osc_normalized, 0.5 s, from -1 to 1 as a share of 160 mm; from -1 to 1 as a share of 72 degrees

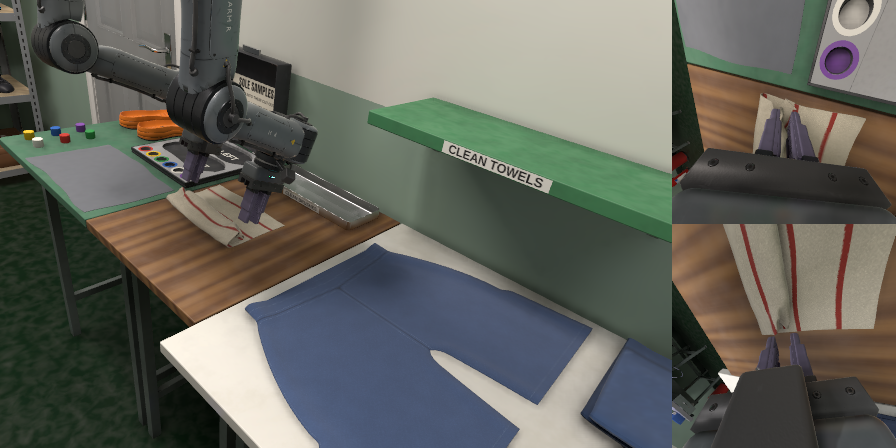R 234 -72 879, -36 1 -93, 93 -3 -36, 19. L 241 179 879, -36 1 -93, 93 -2 -36, 14. Base. Camera -375 -827 1426, 67 55 -49, 68 -72 12

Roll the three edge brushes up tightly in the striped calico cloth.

[-0.312, 0.021, 0.033, -0.004, -0.267, -0.001, 0.36, -0.305, 0.012, 0.036, -0.003, -0.270, -0.003, 0.37, 0.000, 0.000, 0.000]
